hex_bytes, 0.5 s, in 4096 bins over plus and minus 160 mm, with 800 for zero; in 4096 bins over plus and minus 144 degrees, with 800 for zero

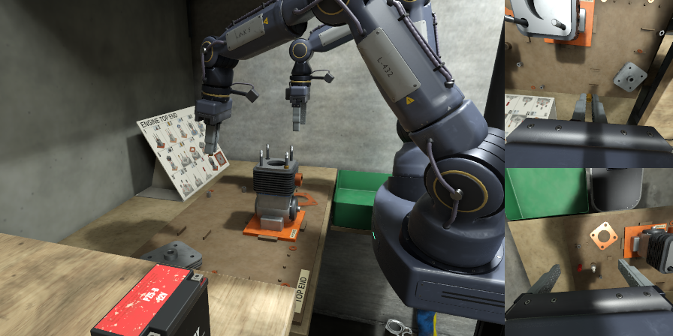R 150 191 1037, 0 100 0, -30 0 -95, 110. L -105 200 772, -15 99 4, -29 0 -96, 10. Base. Camera 1242, 0 31 95, 100 1 0

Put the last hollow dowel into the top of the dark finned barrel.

8037FB800800800800000B5A411590800800800FFF800800800
